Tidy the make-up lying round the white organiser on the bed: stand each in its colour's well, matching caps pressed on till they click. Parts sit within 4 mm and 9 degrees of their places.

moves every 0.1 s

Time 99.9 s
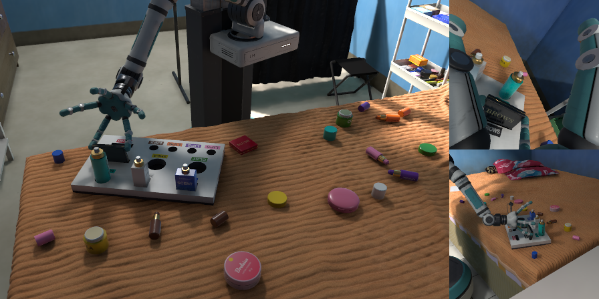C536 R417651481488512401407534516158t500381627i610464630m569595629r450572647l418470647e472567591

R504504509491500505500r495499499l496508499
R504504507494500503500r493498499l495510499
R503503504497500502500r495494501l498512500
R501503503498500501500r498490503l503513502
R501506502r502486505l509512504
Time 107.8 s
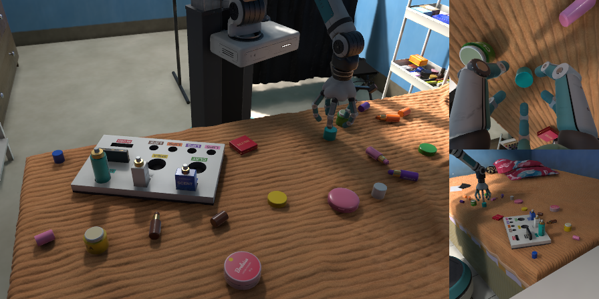C536 R591670524500600500411500455075t500447647i539488647m524533647r475535647l459487647e550547596

Rt500511500i495501500m497496500r504495500l506502500
Rt500511500i497501500r503496500l504501500
Rt500507500
Rt500507500
Rt500504499i496501499m498497499r502497499l504501499
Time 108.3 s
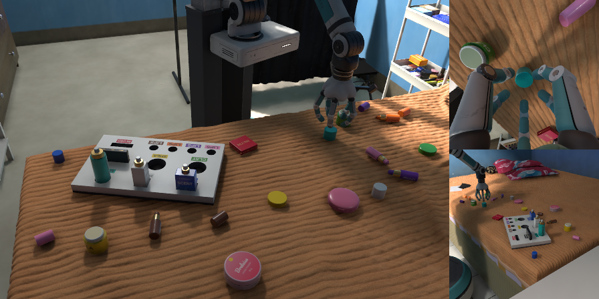C536 R591670524500600500411500455058t500461647i534489647m521529647r479529647l465489647e550547596

Ri499500500m500500499r500500499l501500500
Rt500502500m500501500
Rt500501500r499501500l499500500
Ri501500500m501501501
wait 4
R498500501
hold
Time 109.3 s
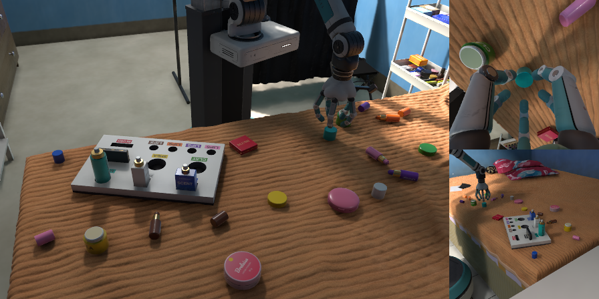C536 R590670524500600500411500455055t500465647i534489647m521529647r479529646l466489647e550547596

hold
R499499500
hold
R499501500
R499505500
R498512500
R497519501500499500500
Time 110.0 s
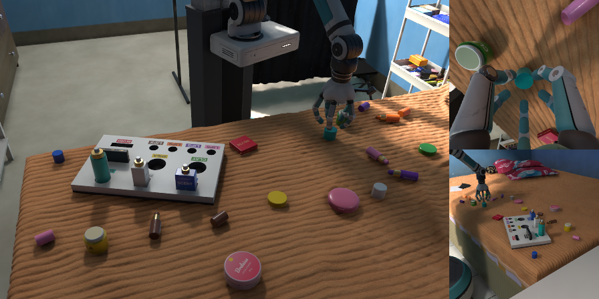C536 R590673524500600500411500455055t500465647i534489647m521529647r479529646l466489647e550548595

R497520501
R498517500
R499513500
R499509500
R499506501
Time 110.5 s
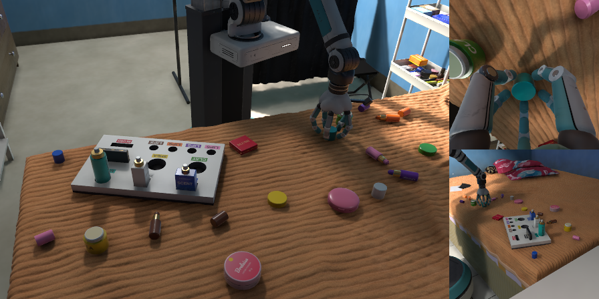C536 R589682524500600500411500454055t500465647i534489647m521529647r479529646l466489647e552552591

hold
hold
hold
Rt500504500i496501500m497497500r502498500l504501500
Rt500507500i493502500m495494500r504495500l507502500
Rt500510500i490503500m494491500r506492500l510503500
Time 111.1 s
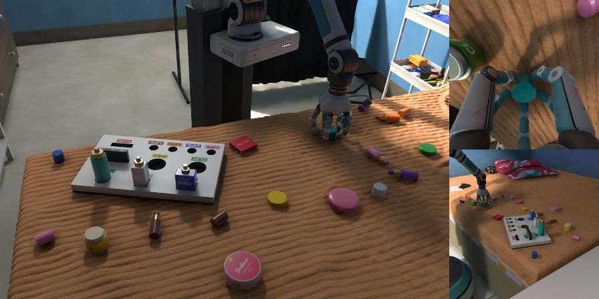C536 R589682524500600500411500454050t500468647i531490647m519527647r480527646l469490647e552552591

Rt500505500i495502500m497495500r503496500l505502500
Rt500505500i495502500m497495500r503496500l505502500
Rt500505497i492503496m495492496r504494497l508503496
Rt500516492i478507488m486480487r513482489l523507488
Rt500523486i469510479m480472478r519474480l532510478
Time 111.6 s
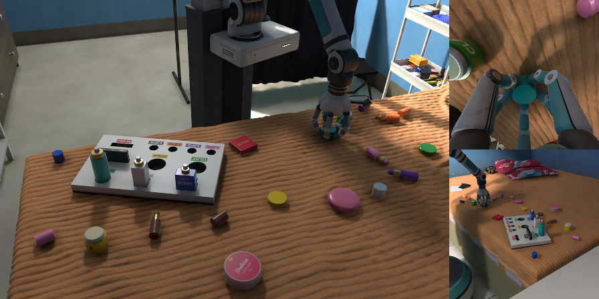C536 R589682524500600500411500454036t500475646i525492646m515522647r485521646l475492647e552552591

R499497500t500519489i473509483m483476482r516478484l528509482
R499492500t500518491i474509485m484477484r515480486l527509484
R500486500t500518491i474509484m483476483r514479485l527509483
R500480501t500519490i472510483m482475482r515477484l529509482
R499473500
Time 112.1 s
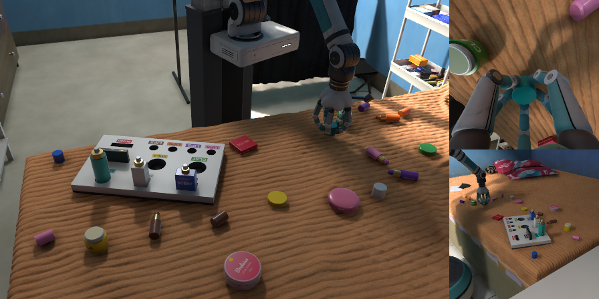C536 R590677524500600500411500454033t500476645i524492645m515521646r486520645l476492646e551549593

R499467500t500518490i473510483m483476482r515478485l528509483
R499469500i474510484m484477483r514479485l527509483
R499478501
R499487500t500517491i475509485m484477484r514480486l526509484
hold
